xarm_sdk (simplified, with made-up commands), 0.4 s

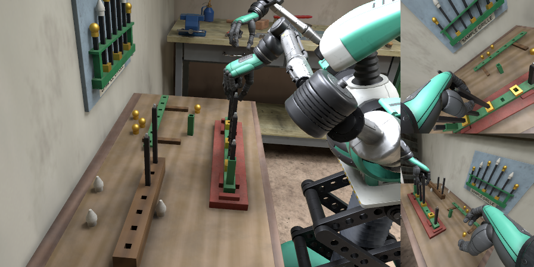R 426 -395 278, 2 42 -91, 84 49 24, 43, tips 15 18 124, 24 75 126, 6 76 125, -10 41 66, -21 39 60. L 453 -1 232, 3 -4 -100, -100 1 -3, 7, tips 15 -31 124, 16 -62 126, 7 -45 63, -10 -42 56, -22 -42 51. Base. Camera 497 935 615, 5 -88 -48, -100 -8 5
right.set_servo_cartesian([426.2, -394.6, 278.2, 165.1, -20.2, 125.5])
right.set_gripper_position(377)
right.move_thumb(14.9, 17.9, 124.0)
right.move_index(24.0, 75.5, 125.7)
right.move_middle(6.2, 75.5, 125.1)
right.move_ring(-9.7, 40.5, 65.9)
right.move_little(-21.2, 39.0, 59.5)
left.set_servo_cartesian([452.9, -1.1, 231.7, -178.1, -2.1, -90.7])
left.set_gripper_position(62)
left.move_thumb(15.5, -31.2, 123.9)
left.move_index(16.3, -61.6, 125.5)
left.move_middle(6.6, -44.9, 63.5)
left.move_ring(-10.2, -42.4, 55.8)
left.move_little(-22.0, -41.7, 50.8)
base.move(0.0, 0.0, 0.0)

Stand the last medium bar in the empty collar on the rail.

right.set_servo_cartesian([426.2, -394.6, 278.4, 165.1, -20.2, 125.5])
right.set_gripper_position(379)
right.move_thumb(15.0, 17.8, 124.0)
right.move_index(23.9, 75.5, 125.7)
right.move_middle(6.2, 76.1, 125.1)
right.move_ring(-9.8, 40.6, 65.4)
right.move_little(-21.0, 38.9, 59.6)
left.set_servo_cartesian([452.9, -1.3, 278.7, -178.0, -2.0, -90.7])
left.set_gripper_position(105)
left.move_thumb(15.4, -27.9, 124.9)
left.move_index(15.3, -65.4, 125.6)
left.move_middle(6.7, -42.8, 72.1)
left.move_ring(-10.2, -40.6, 65.0)
left.move_little(-21.0, -39.6, 58.4)
base.move(0.1, 0.0, 0.0)
